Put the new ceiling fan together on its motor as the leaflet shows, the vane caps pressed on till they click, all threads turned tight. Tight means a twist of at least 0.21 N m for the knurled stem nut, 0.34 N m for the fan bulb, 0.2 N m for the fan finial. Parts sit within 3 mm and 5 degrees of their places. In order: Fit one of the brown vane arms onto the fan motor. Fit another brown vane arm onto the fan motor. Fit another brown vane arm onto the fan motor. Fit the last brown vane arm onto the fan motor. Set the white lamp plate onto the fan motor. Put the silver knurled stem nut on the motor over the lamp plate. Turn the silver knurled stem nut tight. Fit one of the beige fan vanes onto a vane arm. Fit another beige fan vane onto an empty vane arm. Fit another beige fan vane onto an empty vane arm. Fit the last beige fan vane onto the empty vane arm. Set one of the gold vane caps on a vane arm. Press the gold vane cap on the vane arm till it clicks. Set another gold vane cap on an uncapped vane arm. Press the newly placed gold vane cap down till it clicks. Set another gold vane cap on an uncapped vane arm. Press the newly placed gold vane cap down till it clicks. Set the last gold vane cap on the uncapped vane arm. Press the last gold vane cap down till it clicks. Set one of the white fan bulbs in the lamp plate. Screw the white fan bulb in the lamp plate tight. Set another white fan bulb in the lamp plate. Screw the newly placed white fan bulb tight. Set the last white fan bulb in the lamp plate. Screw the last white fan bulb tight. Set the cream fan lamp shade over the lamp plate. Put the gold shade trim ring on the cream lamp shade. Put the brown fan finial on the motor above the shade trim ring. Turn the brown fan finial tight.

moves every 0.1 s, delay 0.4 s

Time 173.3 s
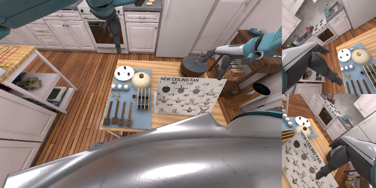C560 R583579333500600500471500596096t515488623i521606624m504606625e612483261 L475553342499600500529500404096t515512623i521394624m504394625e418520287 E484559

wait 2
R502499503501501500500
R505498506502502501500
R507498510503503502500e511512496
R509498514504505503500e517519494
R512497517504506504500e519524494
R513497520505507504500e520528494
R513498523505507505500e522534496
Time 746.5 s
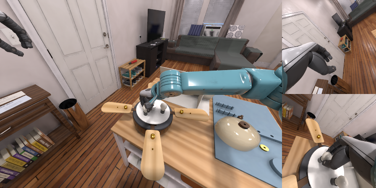C540 R506589332499600500450500587025t515526624i519567626m504565625e591532296 L403519332498594534505534406026t515474624i521432625m505432625e369524245 E500539

R498498500500511500500t511541480
R498498500500512500500i492472487
R498498500500512500500
R498498500500512500500
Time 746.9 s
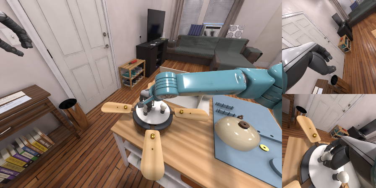C540 R506589333500600500469500595022t510527623i528564625m504564624e587532297 L403519332498594534505534406026t515474624i521432625m505432625e369524245 E500539

R499498501500512500500t513541480i495470486e488496503
R499498501500512500500
R498498500500512500500
R498498500500511500500
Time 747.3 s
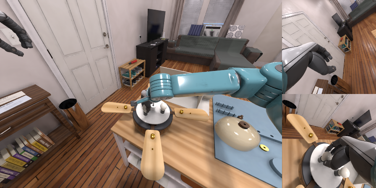C540 R506589332499600500486500599023t511527623i524566625m503564624e583532299 L403519332498594534505534406026t515474624i521432625m505432625e369524245 E500539

hold
R498498501500502500500
hold
hold
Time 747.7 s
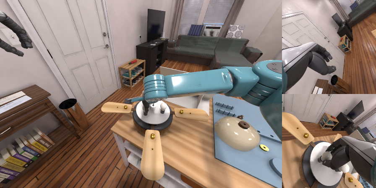C540 R506589332499600500504500600023t514527624i523566626m503563624e579531300 L403519332498594534505534406026t515474624i521432625m505432625e369524245 E500539

R499500500
hold
hold
hold
R498499501t508536485i497472489m501491496
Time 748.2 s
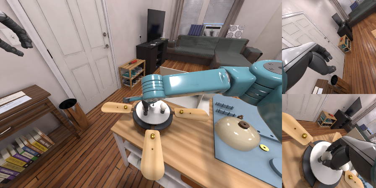C540 R506589332499600500506500600023t514527624i522566626m503563624e578532300 L403519332498594534505534406026t515474624i521432625m505432625e369524245 E500539

R497498501t503516496i498488497m501496499
Rt499500500i501500500m500501500
R498497501500498499500t498499500i506501500
R498498500500486500500t498499500i503501500m500502500
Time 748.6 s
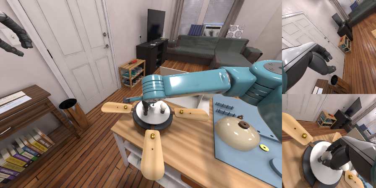C540 R506589332499600500506500600023t515527624i522567626m503563624e578532300 L403519332498594534505534406026t515474624i521432625m505432625e369524245 E500539

R499499500500473500500t500500499i502502499m500502499
R501500500500460500500t500497499i501504500m500503499e532502490
R501500500500452500500i500505500m501506500
R501500500500454500500i499503500m502506501
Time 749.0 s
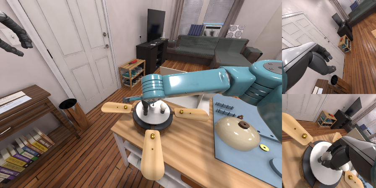C540 R506589333500600500503500600029t515523624i521569626m502565625e580532300 L403519332498594534505534406026t515474624i521432625m505432625e369524245 E500539

R500500500501462500500t500499501i499501500
R500500501501478501500t500501501m501501501
R500500501500492501500
hold
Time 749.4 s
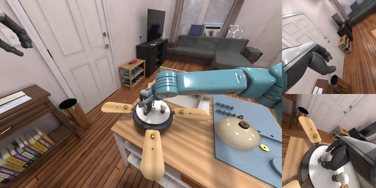C540 R506588333500600500454500589035t515521624i522572626m502569624e589532296 L403519332498594534505534406026t515474624i521432625m505432625e369524245 E500539

hold
hold
hold
R500500499t500506500i500495500m500494500
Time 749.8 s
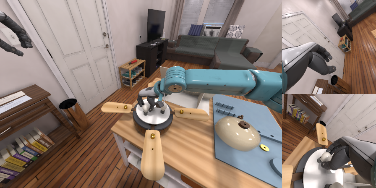C540 R506588333499600501425499566038t515520624i521573626m504573626e594534295 L403519332498594534505534406026t515474624i521432625m505432625e370524245 E500539

hold
Rt500502500i500494500m500494500
Rt500499500i500497500m500494500
Rt501509498i499494499m500497499
Rt503528492i499484495m500492497
Rt505543482i499474490m500488494
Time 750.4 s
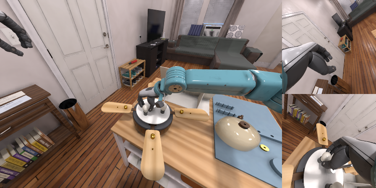C540 R506588333499600500425499567031t515523625i521570626m504568626e594534295 L403518332498594534505534406026t515474624i521432625m505432625e369524245 E500539

Rt506546478i499471488m501485493
Rt506546478i498470487m501484493
Rt506545478
R499499500500501500500
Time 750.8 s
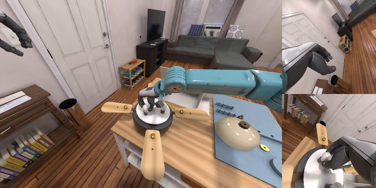C540 R506588333499600500425499567027t515525624i521567625m504565626e594534295 L403519332498594534505534406026t515474624i521432625m505432625e369524245 E500539

R499498500500502500500
R499498500500507500500e496494501
R498498500500512500500
R498498500500516500500t511543478
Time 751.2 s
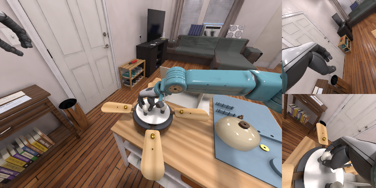C540 R506589333499600500426499567023t513527624i527566625m504565625e594535294 L403518332498594534505534406026t515474624i521432625m505432625e369524245 E500539

R499498501500517500500
R499498501500515500500t514544478i492472487
R498498500500513500500
R498498501501512500500
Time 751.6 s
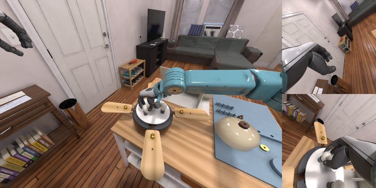C540 R506589333499600500435500576022t510527624i528565625m504565625e593533295 L403519332498594534505534406026t515474624i521432625m505432625e369524245 E500539

R499498501501512500500
R499498501500512500500
R499498501500512500500t513544477i494470486
R499498501500512500500
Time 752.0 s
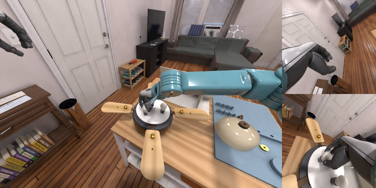C540 R506589332499600500450500587023t512527624i526565625m504565625e591533296 L403519332498594534505534406026t515474624i521432625m505432625e369524245 E500539

R499498501500512500500e490494503
R499498501501508500500t515544477
hold
hold
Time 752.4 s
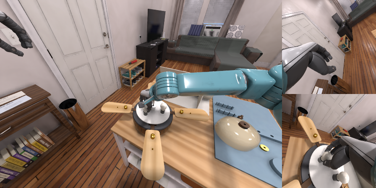C540 R506589332499600500467500594023t512527624i525566625m504565625e587533297 L403519332498594534505534406026t515474624i521432625m505432625e369524245 E500539

Rt512535485i495475490m501488495
Rt504513497i498492498m500496499
R498498501500501500500t499500500i501500500m500501500
R499498501500499500500t500499500i502501500
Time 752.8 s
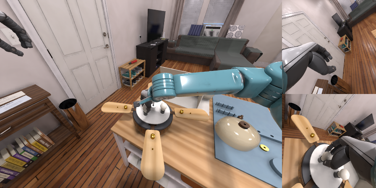C540 R506589332499600500475500597023t512527624i525566625m504564625e585532298 L403519332498594534505534406026t515474624i521432625m505432625e369524245 E500539

R499498500500487500500t500499500i501501500m500502500
R499499500500473500500t501499500i500502500m500502500
R500499500500462500500t501496499i500505499m500505499
R501500501500459500500t502496499i498506499m501507499e518503492
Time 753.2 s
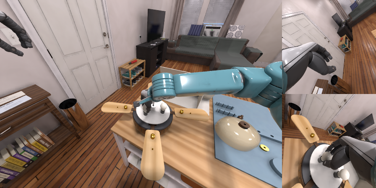C540 R506589332499600500475500597027t511525624i524567626m504565626e585531298 L403519332498594534505534406026t515474624i521432625m505432625e369524245 E500539

R501500501501472500500t503497500i497503500
Rt503500500m500502500
Rt502501501
R500500500
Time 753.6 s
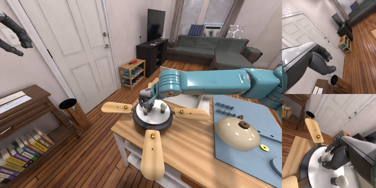C540 R506588332500600500443500582032t512522624i525570625m503568626e591533296 L403519332498594534505534406026t515474624i521432625m505432625e369524245 E500539

Rt500502500i499497500m500498500
Rt500505500i499495500m500496500
Rt500505500i499495500
Ri500495500m500496500
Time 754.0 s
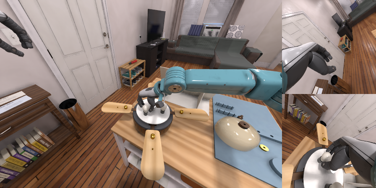C540 R506589333500600500425499566038t515520624i522573625m504573625e594534295 L403519332498594534505534406026t515474624i521432625m505432625e369524245 E500539

Rt500499500i500499500m500496501
Rm500496501
Rm500495500
R500500500500501500500m500494500
Rt501511498i500492498m500496498
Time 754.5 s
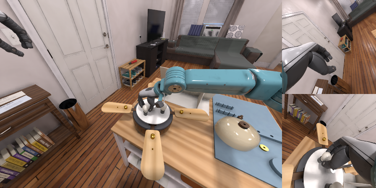C540 R506589333500600500425499566031t515523625i521569626m504569625e594534295 L403519332498594534505534406026t515474624i521432625m505432625e369524245 E500539

Rt502527492i499482494m501492496
Rt504540484i499474490m501487493
Rt503534488i499478492m501489495
R500499500500501500500i499478492m501488495
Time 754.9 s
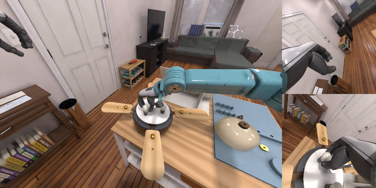C540 R506589333500600500426499567031t515521625i521569626m504565626e594534295 L403519332498594534505534406026t515474624i521432625m505432625e370524245 E500539

R500498500500507500500
R500498500500513500500
R500499500500516500500t505535486i499476491
R500499500500517500500t507539483i499474490m500486494
